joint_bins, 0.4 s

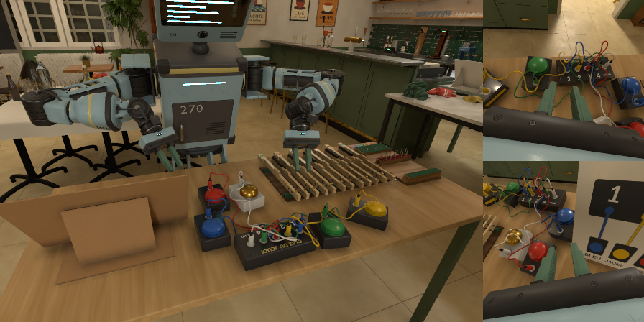R joints 100 64 -87 142 44 -59 58, 442 -165 192, 61 38 -70, 51 -86 -3, 26. L joints 114 57 -100 117 51 -53 58, 575 221 195, 67 -21 -71, -30 -95 0, 26. Torso joints 445. Base. Camera 1207 -208 602, -84 29 -47, 32 95 2

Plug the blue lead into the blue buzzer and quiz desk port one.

done
